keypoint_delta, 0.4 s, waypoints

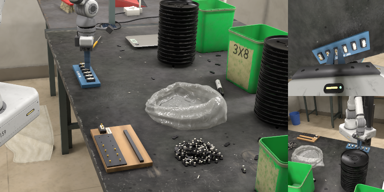R -199 580 1541, 0 100 -1, 5 -1 -100, 9. Camera 1385, 1 42 91, 100 -3 0

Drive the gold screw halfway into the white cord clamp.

R500500500490500488509500512
